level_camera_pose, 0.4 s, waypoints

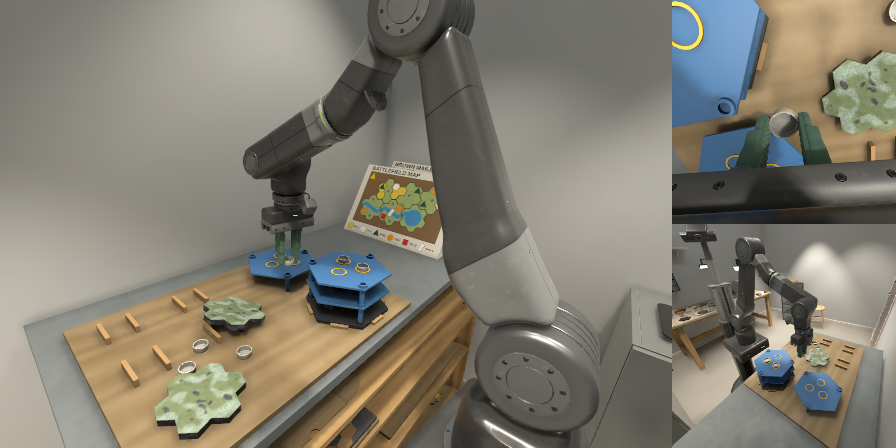R -97 315 678, -1 100 0, -75 -1 -66, 27. Base. Camera 458, 2 32 95, 100 -5 0
R476579419499600500425499434027 B500500500

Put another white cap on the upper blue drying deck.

R499574416500600500425500434025
